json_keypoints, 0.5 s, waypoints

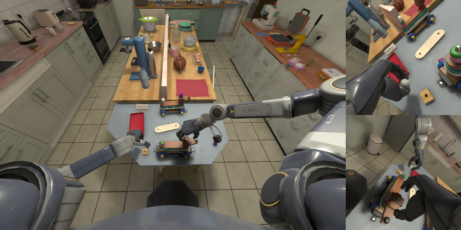R 369 -81 204, 0 -1 -100, -5 100 -1, 57, tips 15 11 125, 24 82 125, 7 83 125, -10 40 66, -22 39 59. L 389 204 110, 0 0 -100, -100 2 0, 17, tips 15 -31 124, 24 -62 126, 7 -63 126, -11 -43 56, -22 -42 51. Base. Head 0 54. Camera 106 2 788, 58 0 -82, 0 -100 0
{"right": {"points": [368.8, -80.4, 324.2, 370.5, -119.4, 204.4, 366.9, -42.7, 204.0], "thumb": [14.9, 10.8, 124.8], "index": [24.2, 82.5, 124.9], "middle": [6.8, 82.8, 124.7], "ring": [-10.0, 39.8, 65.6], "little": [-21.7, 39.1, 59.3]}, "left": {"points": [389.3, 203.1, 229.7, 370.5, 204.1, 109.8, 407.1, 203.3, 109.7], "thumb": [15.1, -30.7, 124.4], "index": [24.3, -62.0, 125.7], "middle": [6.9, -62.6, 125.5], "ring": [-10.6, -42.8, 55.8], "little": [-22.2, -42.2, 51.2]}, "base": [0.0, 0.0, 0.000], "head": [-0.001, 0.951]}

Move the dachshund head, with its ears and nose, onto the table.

{"right": {"points": [367.5, -78.6, 288.9, 369.6, -117.3, 169.0, 366.1, -40.3, 168.8], "index": [24.2, 82.7, 124.9], "middle": [6.7, 82.1, 124.7], "ring": [-10.0, 39.9, 65.2], "little": [-21.6, 38.7, 58.9]}, "left": {"points": [395.7, 244.4, 152.3, 385.9, 247.8, 32.2, 406.7, 240.8, 32.3], "thumb": [16.2, -45.0, 119.9], "index": [22.5, -54.7, 123.2], "middle": [6.6, -55.6, 122.5], "ring": [-10.3, -42.6, 55.8], "little": [-21.6, -41.7, 51.5]}, "base": [0.1, 0.0, 0.000], "head": [-0.002, 0.949]}
